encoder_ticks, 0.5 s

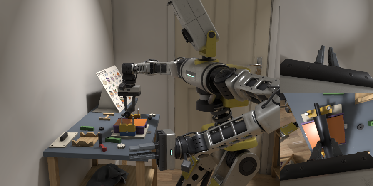R joints 76 70 -73 128 -91 96 -12, 338 -262 126, 0 0 -100, 94 -34 0, 29. L joints 54 96 -96 132 -58 -53 43, 428 369 170, 100 0 0, 0 0 100, 13. Torso joints 374. Base. Camera 549 1114 511, -18 -96 -21, -98 19 -2
2915,2839,1218,3510,1009,3143,1909,29,2662,3146,951,3551,1391,1446,2535,13,374,0,0,2048

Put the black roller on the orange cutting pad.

2885,2844,1202,3514,977,3115,1907,19,2662,3146,951,3551,1391,1445,2535,13,374,0,0,2048
